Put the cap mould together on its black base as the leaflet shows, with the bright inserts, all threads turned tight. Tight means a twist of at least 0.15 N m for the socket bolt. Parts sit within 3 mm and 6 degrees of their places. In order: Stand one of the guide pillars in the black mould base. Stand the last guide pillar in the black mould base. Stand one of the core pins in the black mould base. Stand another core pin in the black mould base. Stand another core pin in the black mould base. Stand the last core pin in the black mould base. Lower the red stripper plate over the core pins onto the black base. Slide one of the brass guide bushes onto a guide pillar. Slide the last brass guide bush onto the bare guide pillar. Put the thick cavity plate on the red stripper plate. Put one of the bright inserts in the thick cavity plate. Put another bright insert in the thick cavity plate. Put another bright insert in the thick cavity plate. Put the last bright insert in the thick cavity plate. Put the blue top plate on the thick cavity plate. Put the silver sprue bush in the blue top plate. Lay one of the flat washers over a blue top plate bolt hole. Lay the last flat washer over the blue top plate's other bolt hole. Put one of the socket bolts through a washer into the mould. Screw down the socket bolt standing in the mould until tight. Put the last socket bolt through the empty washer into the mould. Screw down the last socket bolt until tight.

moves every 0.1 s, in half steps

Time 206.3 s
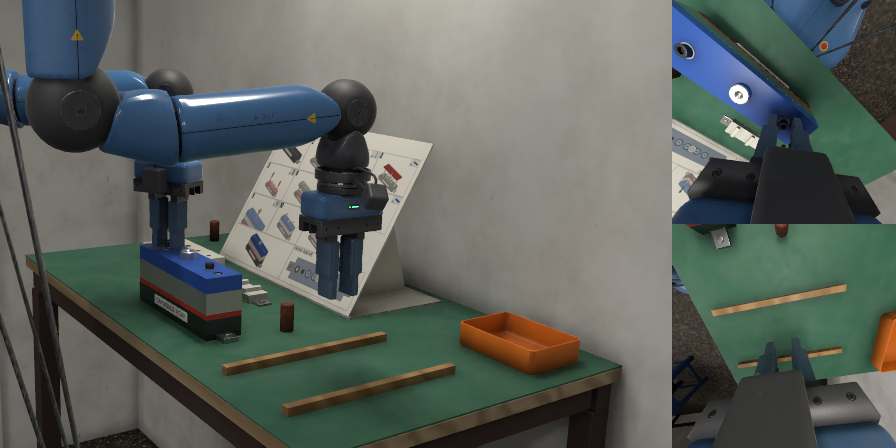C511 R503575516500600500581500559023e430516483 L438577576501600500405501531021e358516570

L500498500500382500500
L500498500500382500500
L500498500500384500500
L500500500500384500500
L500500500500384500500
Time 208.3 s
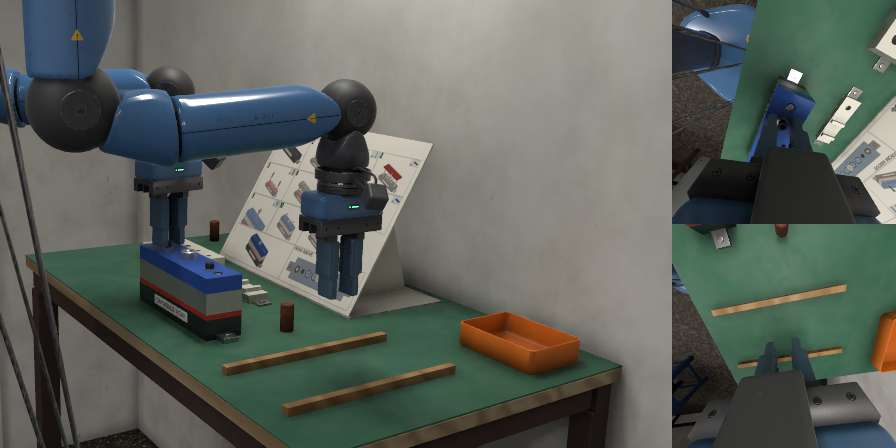C511 R503575516500600500581500559023e430516483 L438576576500600500558500582021e358516570

L500500500500390500479
L500500500500432500500
hold
hold
hold
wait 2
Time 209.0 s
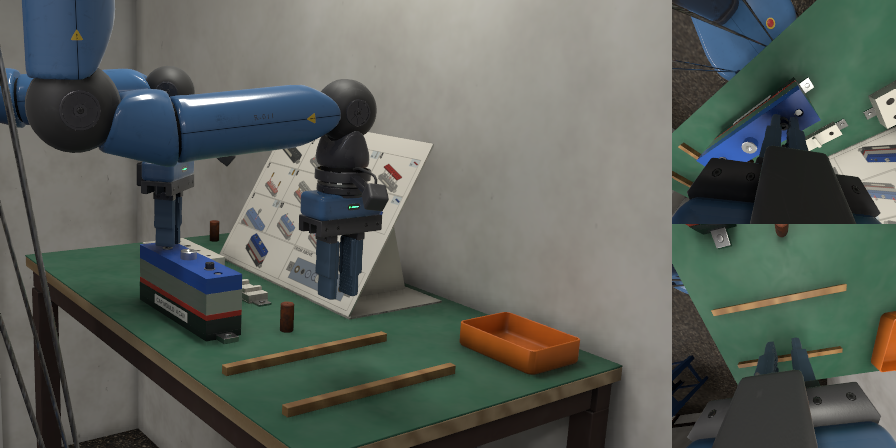C511 R503575516500600500581500559023e429516483 L437576576500600499520501598012e358516570

hold
L499498502503548499500
L499500502501598498500
L499500502500616500500
L499500502502618501500
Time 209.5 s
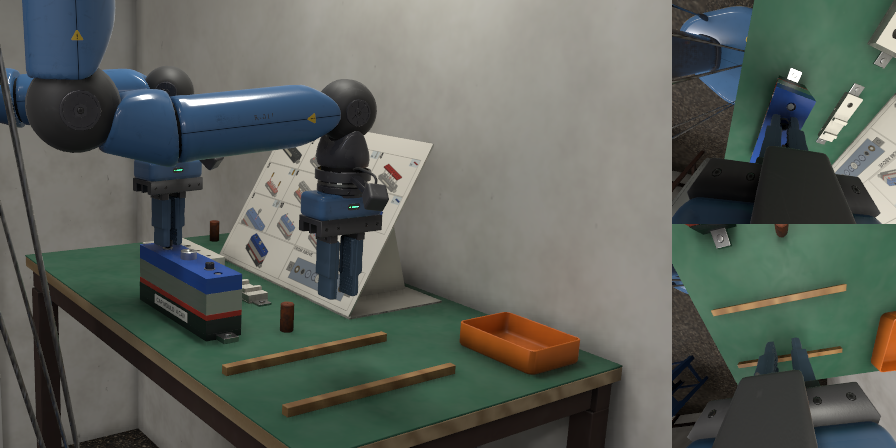C511 R503575516500600500581500559023e430516483 L437576576500600500577500564012e358516570

L499500502502618501500
L499500502500618500500
L499500502500618500500
L499500502500618500500
L499500502500620500500
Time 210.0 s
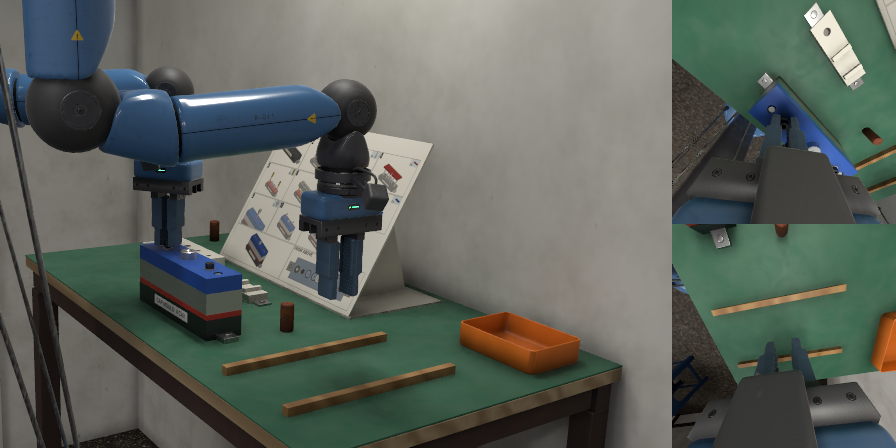C511 R503575516500600500581500559023e430516483 L437576576500600500592500460012e358516570

L499500502502618501500
L499500502502618501500
L499500502500618500500
L499500502500616500500
L499500502502618501500
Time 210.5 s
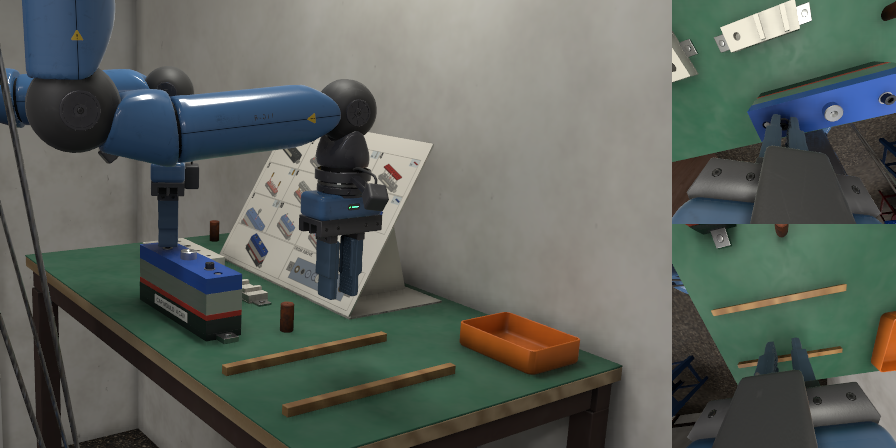C511 R503575516500600500581500559023e430516483 L438576576500600500505500400012e358516570

L499500502502618501500
L499500502500616500500
L499500502500616500500
L499500502500616500500
L499500502500616500500
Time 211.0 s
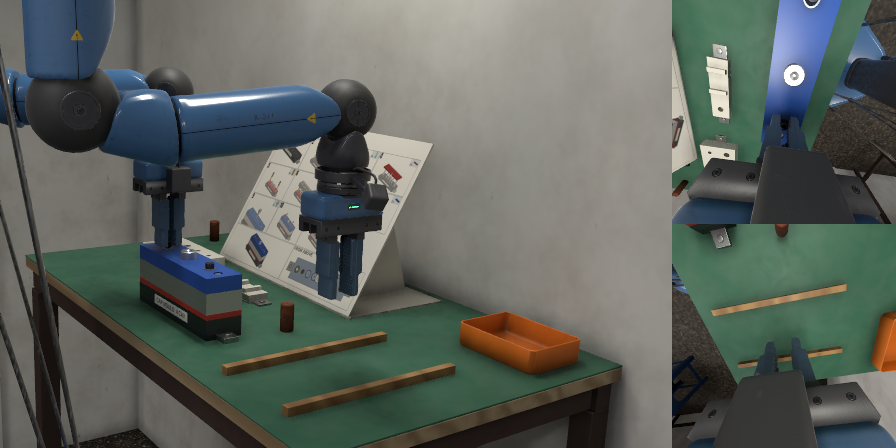C511 R503575516500600500581500559023e430516483 L438576576500600500413500450012e358516570

L499500502502618501500
L499500502503618499500
L499500502500616500500
L499500502500616500500
L499500502500616500500
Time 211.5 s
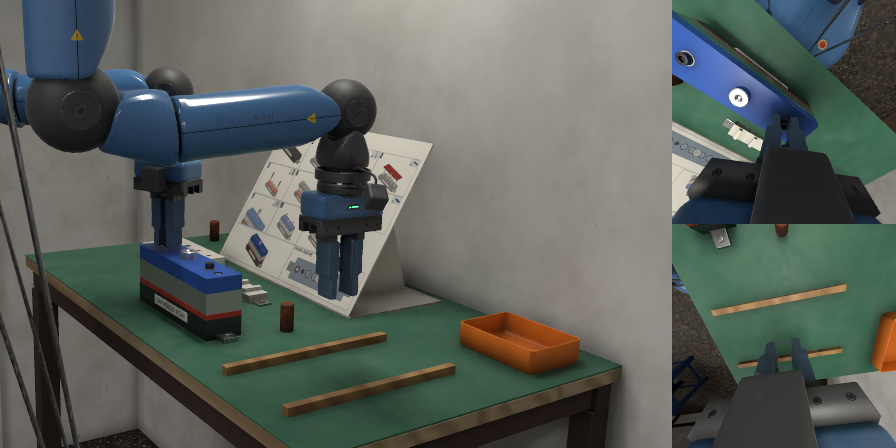C511 R503575516500600500581500559023e430516483 L437576576500600500417500555012e358516570

L499500502500616500500
L499500502500610500510
L499500502500568500509
L499500502500524500500
hold
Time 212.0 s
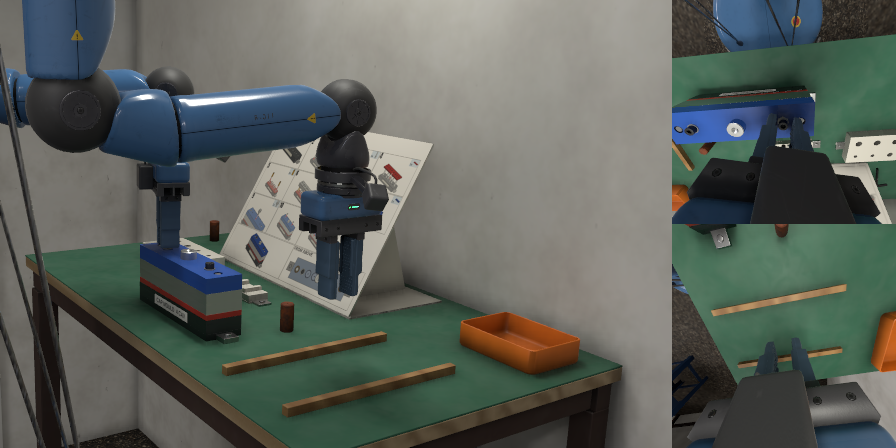C511 R503575516500600500581500559023e430516483 L437576576500600500466500594022e358516570

L500500500500492500500
L500498500500450500500
L500498500501406498500
L500500500500386500500
L500500500500384500500
